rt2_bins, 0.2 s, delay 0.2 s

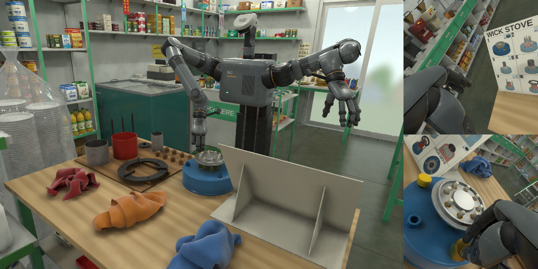R 502 5 124, 0 -1 -100, 87 49 0, 4, tips 17 37 124, 24 57 125, 6 57 125, -13 40 67. L 399 521 333, 0 0 -100, -70 -71 0, 96, tips 17 13 122, 29 -106 123, 6 -107 125, -18 -107 121. Camera 1417 636 579, -78 -53 -33, -57 82 2

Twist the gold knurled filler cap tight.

0 126 128 127 129 129 156 245 128 128 128 128 128 128 128 128 128 128 128 128 128 128 128 128 128 128 0 128 128 128 128 128 128 128 128 128 128 128 128
